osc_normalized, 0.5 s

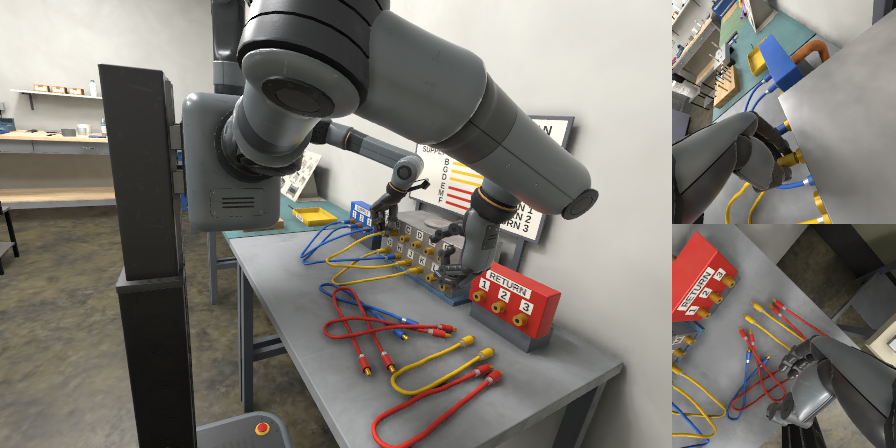R 380 -313 1058, -12 86 -50, 7 -50 -87, 47, tips 17 15 124, 26 79 125, 6 79 125, -13 41 66. L 537 115 944, -2 -24 -97, 23 -95 23, 7, tips 11 -36 123, 25 -60 125, 6 -60 127, -14 -43 57. Base. Camera -32 -742 1279, 39 87 -30, 92 -39 8

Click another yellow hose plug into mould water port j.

[0.000, 0.000, 0.000, 0.000, 0.000, 0.000, 0.01, 0.000, 0.000, 0.000, 0.000, 0.000, 0.000, 0.000, 0.000, 0.000, 0.000, 0.000, 0.000, -0.057, -0.001, 0.000, -0.008, -0.004, -0.004, 1.00, 0.000, 0.000, 0.000, 0.000, 0.000, 0.000, 0.000, 0.000, 0.000, 0.000, 0.000, 0.000, 0.002, 0.000, -0.001]
